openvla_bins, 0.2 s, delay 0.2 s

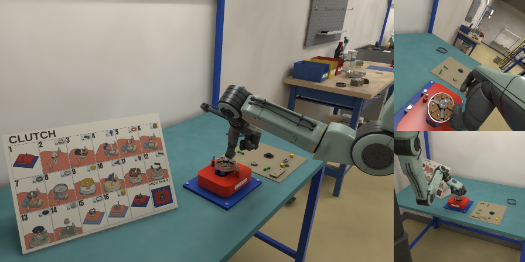R 134 75 996, -11 87 49, 63 -32 71, 22, tips 22 27 129, 22 85 131, 8 52 90, -13 48 80. Base. Camera 587, 3 -92 -39

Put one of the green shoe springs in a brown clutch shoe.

153 133 154 123 141 129 53 128 128 128 128 128 128 128 128 128 128 128 128 128 128 128
